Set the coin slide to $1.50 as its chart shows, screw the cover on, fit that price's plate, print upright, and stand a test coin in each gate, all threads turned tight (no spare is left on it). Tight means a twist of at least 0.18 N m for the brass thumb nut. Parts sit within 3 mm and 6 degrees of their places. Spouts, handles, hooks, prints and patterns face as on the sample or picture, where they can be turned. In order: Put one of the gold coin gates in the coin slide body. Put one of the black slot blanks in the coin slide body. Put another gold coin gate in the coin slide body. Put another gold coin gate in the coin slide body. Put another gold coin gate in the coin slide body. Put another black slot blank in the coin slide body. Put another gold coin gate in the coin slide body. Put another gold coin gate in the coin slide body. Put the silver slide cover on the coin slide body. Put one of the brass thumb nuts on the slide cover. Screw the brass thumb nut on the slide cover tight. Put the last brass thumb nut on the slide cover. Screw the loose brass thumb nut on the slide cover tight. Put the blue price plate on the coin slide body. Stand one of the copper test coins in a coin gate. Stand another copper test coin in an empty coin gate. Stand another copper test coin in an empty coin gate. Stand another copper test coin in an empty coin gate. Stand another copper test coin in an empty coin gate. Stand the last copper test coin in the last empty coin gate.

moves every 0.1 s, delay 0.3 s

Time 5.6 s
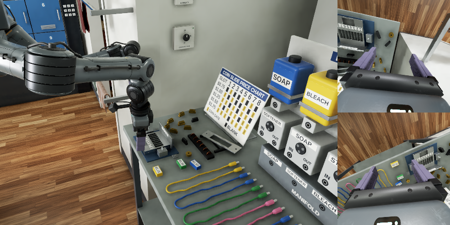C531 R467649446489598517482482597094e431556378 L454651553500600500460500591094e367617544

R476498457502512501500e459498464
R475496456501511501500e457493467
R473495456499510501500e457489471
R473491457498510500500e455485475
R473488458498509500500e456479479 Le499499500
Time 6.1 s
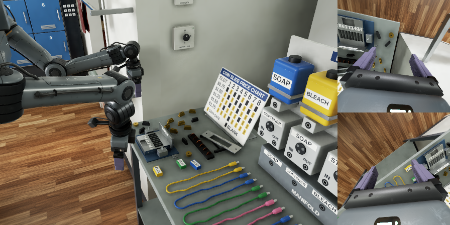C531 R453649421491597524506477597094e409556358 L455650553500600500460500591094e367617544

R473486459497508500500e458474484
R474484461495507499500e461472489
R476482465494506498500e463471493
R477481468494505499500e467469497
R479481471494504499500e472469501
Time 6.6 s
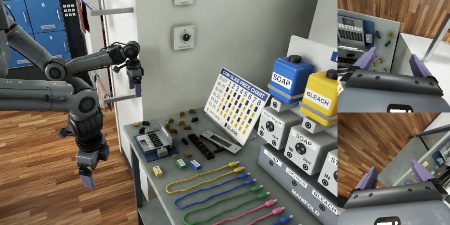C531 R439643400495598520521481596094e385544347 L454651553500600500460500591094e367617544

R481481474494504499500e474470503
R483483478494503500500e479474504
R485484482494502500500e484477506
R488486486495501500500e486479506
R490489489496501500500e490482506
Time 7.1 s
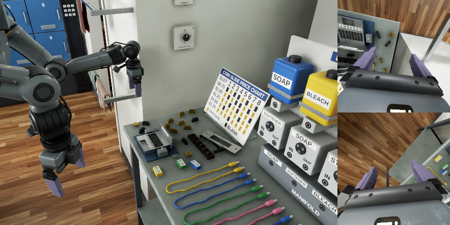C531 R427633383499600509529492595094e369527347 L454650553500600500460500591094e367617544

R493491492497501500500e493486505
R496494495498500500500
R498497498
hold
hold
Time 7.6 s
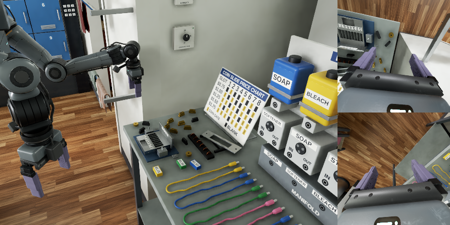C531 R422626377500600500531500595094e364518350 L454650553500600500460500591094e367617544

hold
B500500503
B499499508
B497497515
B496496522
B495495529
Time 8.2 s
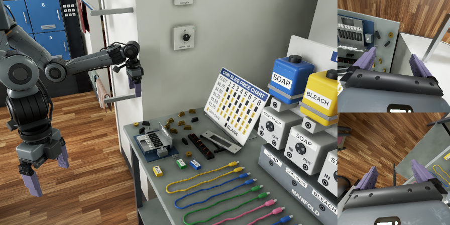C531 R423626377500600500530500595094e365518350 L454650554500600500459500591094e366617544

B494494535
B493492541
B493491547
B492490552
B491490557
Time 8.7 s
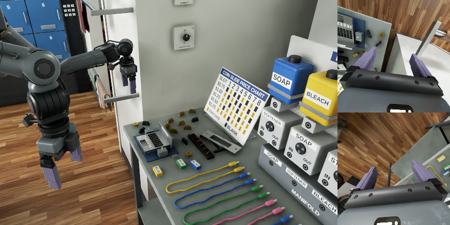C531 R433626385500600500518500598094e379518352 L443650564500600500448500585094e357617544

B490489562
B489488567
B489487570
B489486573
R500500500 B488486576
